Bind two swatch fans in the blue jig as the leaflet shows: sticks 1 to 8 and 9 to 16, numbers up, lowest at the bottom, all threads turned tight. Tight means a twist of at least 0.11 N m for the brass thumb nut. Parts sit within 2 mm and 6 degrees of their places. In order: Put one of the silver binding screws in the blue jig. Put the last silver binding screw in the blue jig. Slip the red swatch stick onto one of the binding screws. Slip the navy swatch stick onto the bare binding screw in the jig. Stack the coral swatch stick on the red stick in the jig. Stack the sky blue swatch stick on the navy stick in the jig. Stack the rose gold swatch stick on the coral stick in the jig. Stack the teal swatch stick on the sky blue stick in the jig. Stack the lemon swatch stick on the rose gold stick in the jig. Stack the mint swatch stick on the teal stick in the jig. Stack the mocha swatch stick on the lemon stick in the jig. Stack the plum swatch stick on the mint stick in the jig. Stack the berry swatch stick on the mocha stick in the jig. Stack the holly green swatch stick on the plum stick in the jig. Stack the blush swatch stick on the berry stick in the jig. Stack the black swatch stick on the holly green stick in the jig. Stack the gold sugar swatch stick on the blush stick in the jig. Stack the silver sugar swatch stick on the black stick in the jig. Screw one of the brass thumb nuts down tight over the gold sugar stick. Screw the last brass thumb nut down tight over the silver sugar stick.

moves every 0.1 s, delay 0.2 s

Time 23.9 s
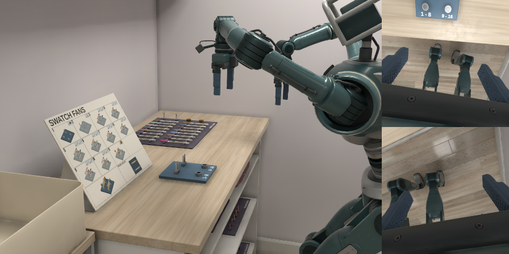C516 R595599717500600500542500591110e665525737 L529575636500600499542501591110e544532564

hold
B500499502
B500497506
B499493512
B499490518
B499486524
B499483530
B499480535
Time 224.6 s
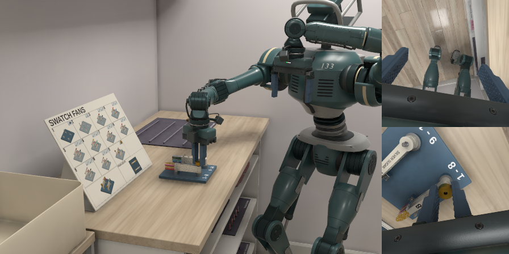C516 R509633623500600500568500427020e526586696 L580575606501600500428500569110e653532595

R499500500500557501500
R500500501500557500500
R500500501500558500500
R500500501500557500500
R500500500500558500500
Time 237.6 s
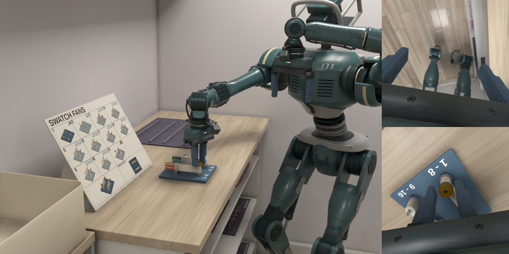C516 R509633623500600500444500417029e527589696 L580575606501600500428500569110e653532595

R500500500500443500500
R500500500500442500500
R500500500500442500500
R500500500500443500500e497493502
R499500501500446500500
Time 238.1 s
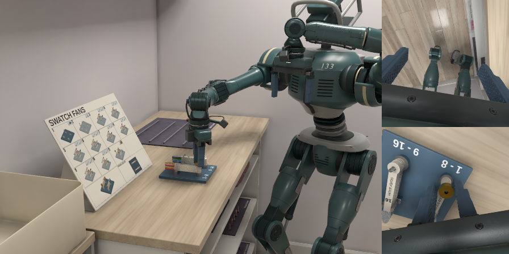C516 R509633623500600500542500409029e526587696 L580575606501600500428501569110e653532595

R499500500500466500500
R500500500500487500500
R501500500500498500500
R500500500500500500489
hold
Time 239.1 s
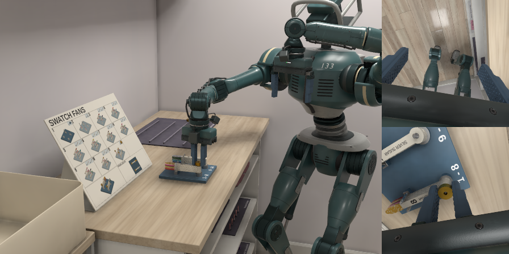C516 R509633623500600500587500450021e525585696 L580575606501600500428500569110e653532595

R500500500500555500500
R500500500500557500500
R500500500500557500500
R499500500500557501500
R499500501500558501500e500502500
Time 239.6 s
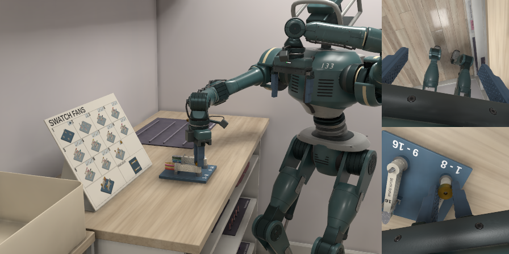C516 R509633623500600500522500403021e526587696 L580575606501600500428500569110e653532595

R500500501500558500500
R500500501500558500500
R501500500500557500500
R501500500500557500500
R500500500499557500500
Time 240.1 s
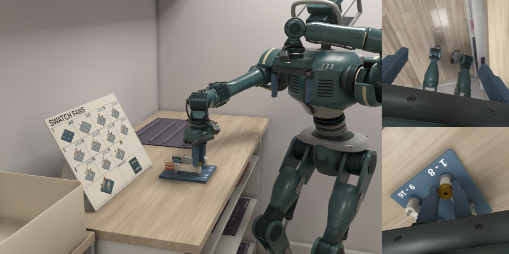C516 R508633623500600500428500431021e527589695 L580575606501600500428500569110e653532595

R500500500499558500500
R500500500500558500500e502501498
R500500500500557500500
R500500500499557500500
R500500500499558500500
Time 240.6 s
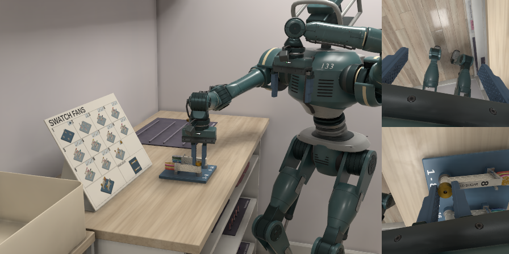C516 R509633623500600501404500527020e528592695 L580575606501600500428500569110e653532595

R500500500500557500500
R500500500500558500500
R499500500499558500500
R499500500499558500500
R500500500500557500500
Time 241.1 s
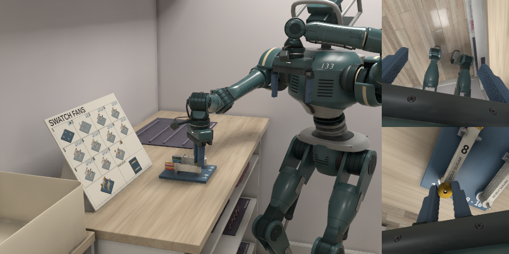C516 R509633623500600500464500593020e531594693 L580575606501600500428500569110e653532595

R500500500500557500500e504504499
R500500500500557500500
R500500500500557500500
R500500500500558500500
R500499500500558501500
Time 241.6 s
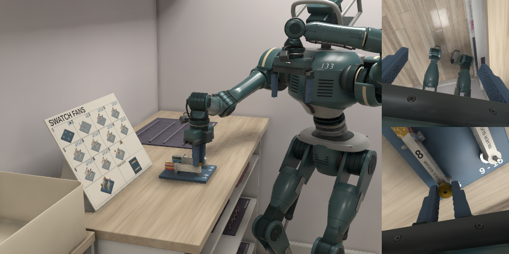C516 R509633623500600500570500572020e533597692 L580575606501600500428500569110e653532595

R500499500500554501500
R500500500499534500500
R500500500499513500500
hold
hold
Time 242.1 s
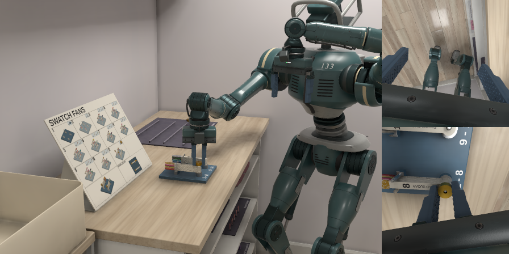C516 R509633623500600500600500497020e537600690 L580575606501600500428500569110e653532595

R500500500500500500509
hold
hold
hold
R500500500500496500500
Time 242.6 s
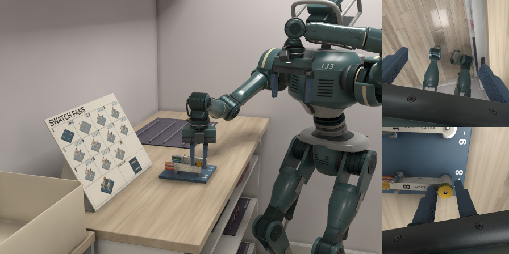C516 R509633623500600500600500497029e537600690 L580575606501600500428500569110e653532595

R500500500500478500500e495496503
R500499500500459500500
R500499500500448500500
R500500500501446500500
R500500500501446500500
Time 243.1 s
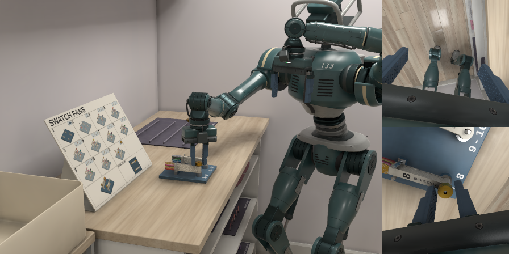C516 R509633623500600500593500536029e535599691 L580575606501600500428500569110e653531595

R500500500500447500500
R500500500500446500500
R500500500500446500500e492493504
R500500500501446500500
R499500501501447500500
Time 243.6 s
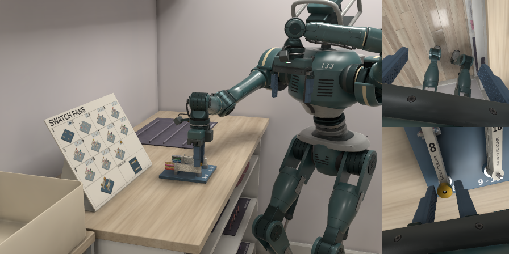C516 R509633623500600500533500594029e533597692 L580575606501600500428500569110e653531595

R500500500500447499500
R500500500500446499500
R500500500500447500500
R500499500500446500500
R500499500500447500500
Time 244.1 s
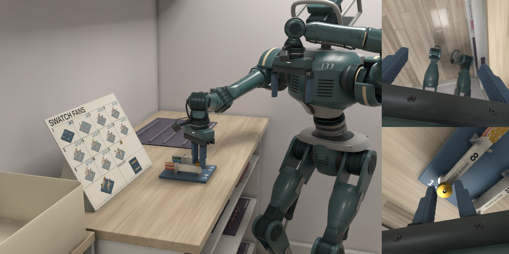C516 R509633623500600500433500574029e530594694 L580575606501600500428500569110e653532595

R500500500501446500500
R500500500501446500500
R500500500500446500500e495492503
R500500500500446500500
R500500500500447500500
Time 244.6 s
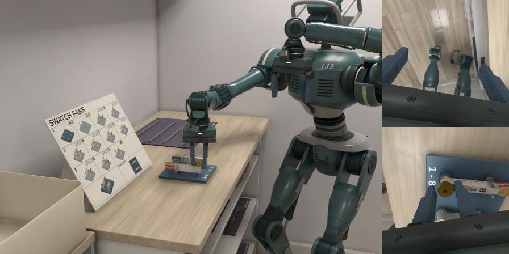C516 R509633623500600500401500487029e528591694 L580575606501600500428500569110e653532595

R500500500500447500500
R500500500500447500500
R500500500500446500500
R500500500500450500500
R500500500500468500500
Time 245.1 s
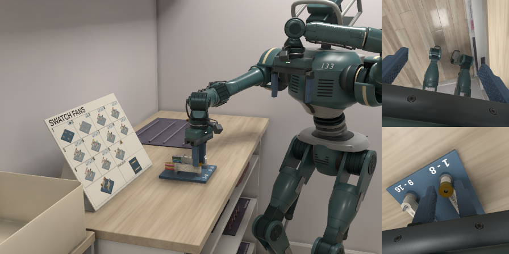C516 R509633623500600500455500411029e527588695 L580575606501600500428500569110e653532595

R500500500500487500500
hold
R500499500500500500471
hold
hold
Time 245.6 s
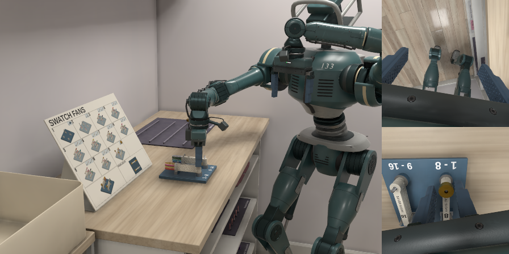C516 R509633623500600500492500400028e526588696 L580575606501600500428500569110e653532595

hold
R500500501500499500500
R500500501500491500500
R500501500501483500500
R500502500501486500500
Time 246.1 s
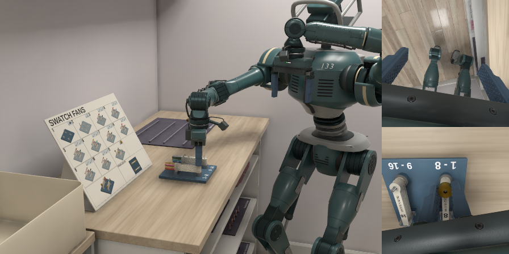C516 R509633623500600499494499400020e526588696 L580575606501600500428500569110e653532595

R500503500500498500500
R500503501500521500500
R500503501500542500500
R500503500500553500500
R500503500500555500500e501503500
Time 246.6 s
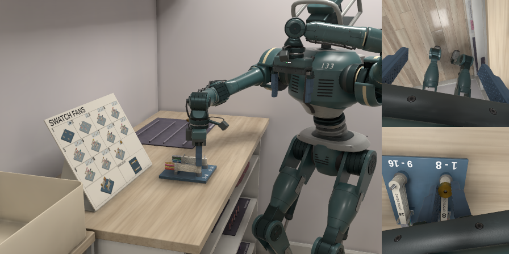C516 R509633623500600500489500401020e526588696 L580575606501600500428500569110e653532595

R500503500500555500500
R500503501500556500500
R500503501500556500500
R500503501500555500500
R500503500500555500500
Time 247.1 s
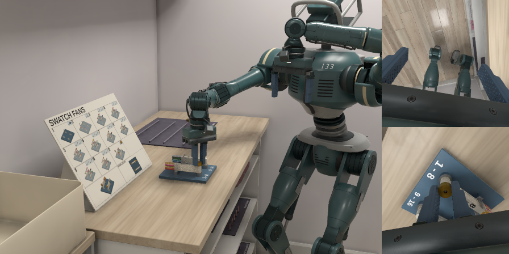C516 R509633623500600500411500454020e527589695 L580575606501600500428500569110e653532595

R500503501500556500500
R500503501500556500500
R500503501500556500500e503504499
R500503501500556499500
R500503501500554500500
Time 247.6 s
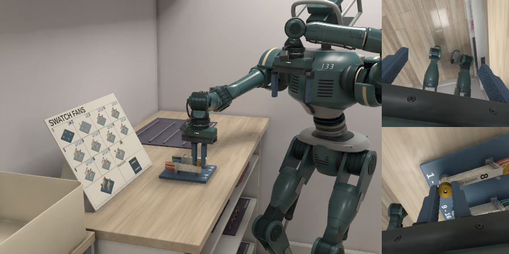C516 R509633623500600499412500547020e529593694 L580575606501600500428500569110e653532595

R500503501500547500500
R500503501501539500500
R500503501501535499500
R500503501500535500500
R500503501500535500500
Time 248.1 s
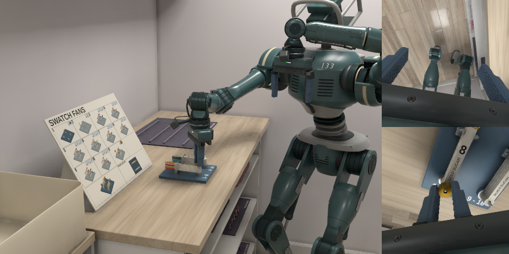C516 R509633623500600500475500597020e531595693 L580575606501600500428500569110e653531595

R500503501500535500500e501503499
R500503501500534499500
R500503501500533499500
R500503501501522500500
R500503501501509500500
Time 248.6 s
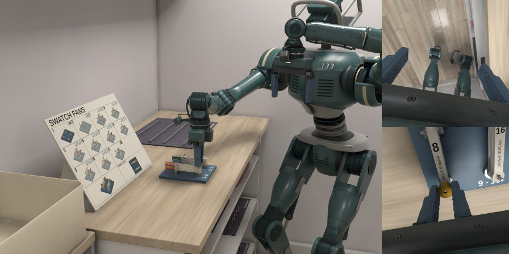C516 R509633623500600499534501594020e532596693 L580575606501600500428500569110e653532595

hold
hold
R500500500500500500500
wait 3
R500500500500500500510
hold
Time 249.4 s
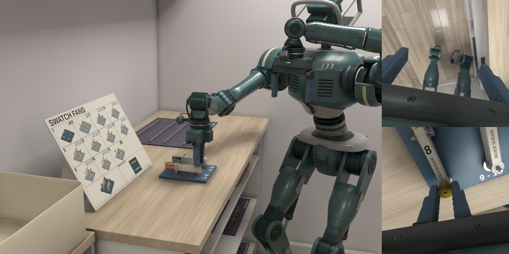C516 R508633623500600500545500589020e532597692 L580575606501600500428500569110e653532595

hold
hold
R500496500500501500500
R500485500500502500500
R500474504500500500500
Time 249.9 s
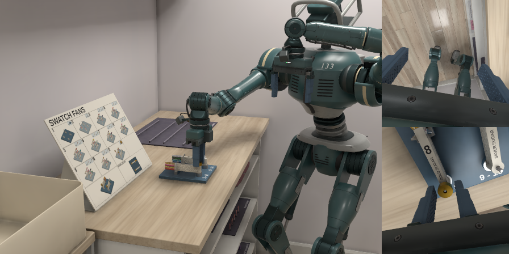C516 R508633623500600500545500589030e532597692 L580575606501600500428500569110e653532595

R500470514500495500500
R498475528501490500500e481498524
R497488541501486500500e472501542
R497500550500483499500e469503555
R498506554501481499500e471499561
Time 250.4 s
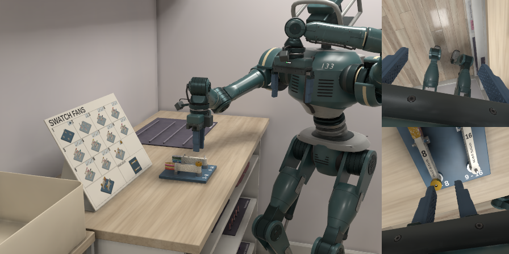C516 R508621631499600500537501593030e528594697 L580575606501600500428500569110e653532595

R497506555501480499503e474490563
R498506555501480499500e479485563
R497506556501480499500e483478564
R497506555501481499500e490480561
R497505555500481498500e497485559
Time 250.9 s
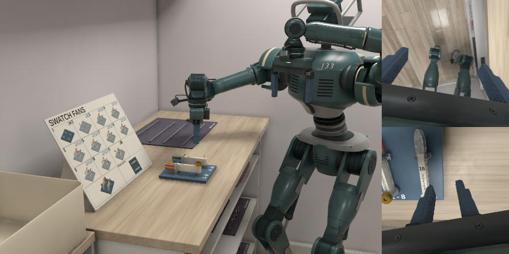C516 R507623658499600500504500600033e514592727 L580575606501600500428500569110e653532595

R498505555500480498500
R498505554500480499500
R497505554501481500500
R497505554501481500500
R497505554500481499500
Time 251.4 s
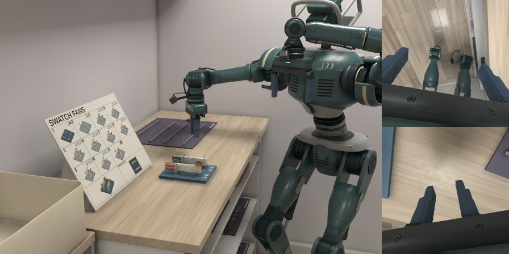C516 R505626687500600499469500595033e513584758 L580575606501600500428500569110e653532595

R497504554500481499503
R497504553501481500500
R497504554501481500500
R497504553500481500500
R496504554500481500500
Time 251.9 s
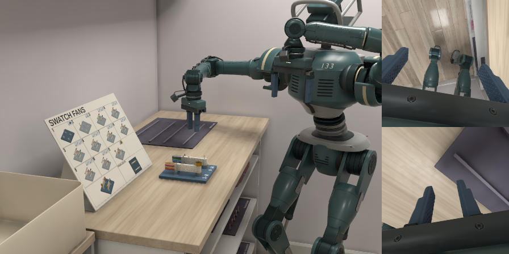C516 R504628714500600500439500579036e524574784 L580575606501600500428500569110e653532595

R497505554500480500500e535472530
R497505554500480500500
R497504553500481500500
R497504554501481500500
R497504554501481500500
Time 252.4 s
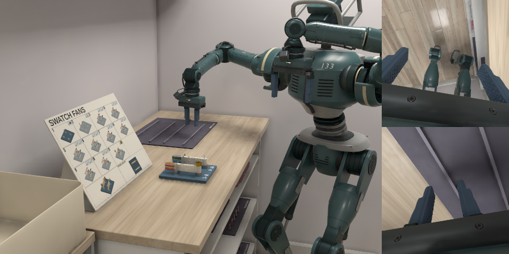C516 R502631743500600499415500553036e541559802 L580575606501600500428500569110e653532595

R497504554501481500503
R497504554500480500500
R497505554500480500500e524495509
R497505554501480500500
R497504554501481500500
